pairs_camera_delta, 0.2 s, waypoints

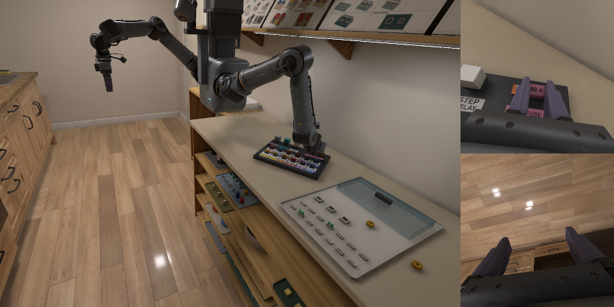R -615 -339 1187, -5 88 47, 41 45 -79, 94. L 438 -24 1174, 44 15 88, 83 30 -47, 27. Base. Camera 572, 5 -88 -47

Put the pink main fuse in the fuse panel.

L: position x=+0 y=+3 z=+2 grip=-27 | base forward=+0 left=+0 turn_left=+0.0
